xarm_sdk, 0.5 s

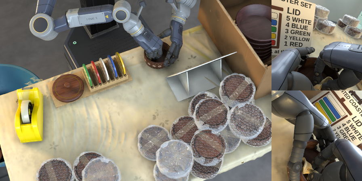R 521 -11 24, 11 4 -99, 84 53 12, 0, tips 16 36 125, 24 52 126, 7 50 127, -10 41 57, -22 41 51. L 518 4 39, -3 -82 -57, -100 6 -2, 96, tips 17 5 125, 31 -126 113, 5 -116 123, -13 -113 119, -28 -98 105. Camera 1364 -508 1408, -46 22 -86, 46 89 -2
right.set_servo_cartesian([520.8, -11.1, 24.4, 173.4, 1.4, 122.0])
right.set_gripper_position(4)
right.move_thumb(15.6, 35.6, 125.4)
right.move_index(24.1, 51.9, 125.9)
right.move_middle(7.2, 50.3, 126.7)
right.move_ring(-9.6, 41.5, 56.6)
right.move_little(-21.7, 41.1, 51.5)
left.set_servo_cartesian([518.3, 4.3, 39.0, -177.9, -55.0, -95.0])
left.set_gripper_position(850)
left.move_thumb(17.3, 4.6, 124.9)
left.move_index(31.0, -126.4, 113.2)
left.move_middle(4.7, -115.5, 122.7)
left.move_ring(-12.9, -113.0, 118.7)
left.move_little(-28.1, -98.3, 105.5)

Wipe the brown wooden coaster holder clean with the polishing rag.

right.set_servo_cartesian([551.8, -3.2, 22.0, 153.6, 18.9, 126.5])
right.set_gripper_position(0)
right.move_thumb(19.9, 74.3, 106.4)
right.move_index(19.1, 34.4, 117.7)
right.move_middle(3.5, 31.0, 114.5)
right.move_ring(-10.2, 43.1, 56.0)
right.move_little(-21.5, 41.5, 51.1)
left.set_servo_cartesian([518.0, 3.7, 35.4, -179.9, -55.0, -93.3])
left.set_gripper_position(848)
left.move_thumb(14.5, -28.9, 126.4)
left.move_index(31.2, -127.6, 112.2)
left.move_middle(4.0, -90.9, 126.2)
left.move_ring(-12.1, -104.4, 121.8)
left.move_little(-27.3, -97.3, 106.0)
